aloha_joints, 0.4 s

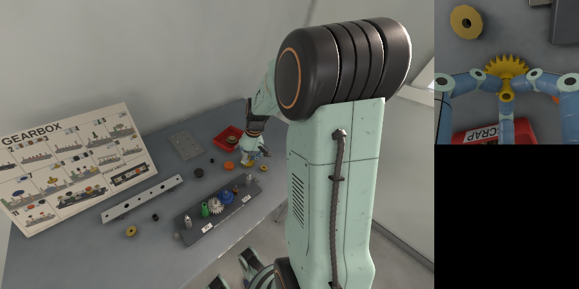R joints 33 13 113 9 45 -92, 345 -229 24, 0 1 -100, 60 80 1, 10, tips 0 -14 132, 11 6 132, -11 6 132. Torso joints 165. Base. Camera 46 161 569, 58 -43 -69, -60 -80 0
[0.579, 0.219, 1.975, 0.157, 0.791, -1.611, 0.07, 0.000, -0.014, 0.132, 0.011, 0.006, 0.132, -0.011, 0.006, 0.132, 0.165, 0.000, 0.000, 0.000]

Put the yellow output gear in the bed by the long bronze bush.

[0.560, 0.089, 2.004, 0.140, 0.887, -1.595, 0.00, 0.000, -0.010, 0.129, 0.005, 0.003, 0.128, -0.004, 0.002, 0.128, 0.165, 0.000, 0.000, 0.000]
